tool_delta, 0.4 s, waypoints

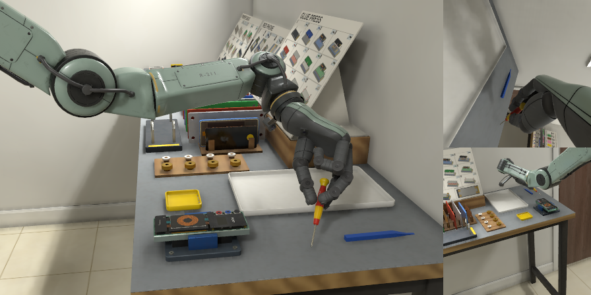R 168 350 698, -16 70 -70, 98 1 -22, 2, tips 21 44 148, 32 67 151, 8 63 150, -14 49 75. Base. Camera 425, 0 35 94, 100 0 0

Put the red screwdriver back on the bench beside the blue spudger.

R519501510499501500498t501503499i499495498m500500500r500500499 B500500500
